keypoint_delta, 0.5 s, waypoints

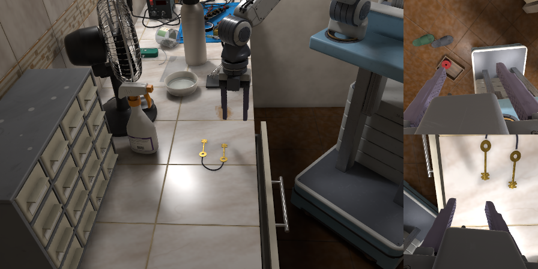R 53 628 824, -1 99 -10, -98 1 19, 46. L 548 486 685, 0 100 0, -65 0 76, 80. Camera 1570, -4 64 76, 100 7 0

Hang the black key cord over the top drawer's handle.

R465546440500500500498499488 L500500500
